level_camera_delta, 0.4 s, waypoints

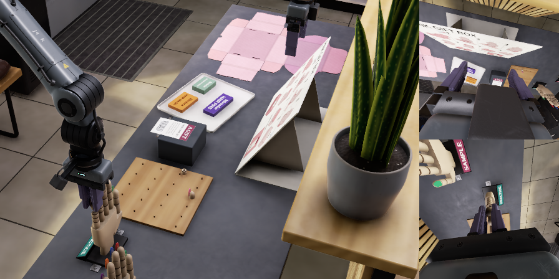R -233 957 940, 0 100 0, -94 0 34, 15. L 253 787 1385, 0 100 0, -35 0 -94, 94. Base. Camera 1163, 2 63 77, 100 -3 0

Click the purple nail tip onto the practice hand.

R500511501500500500485 B500500500
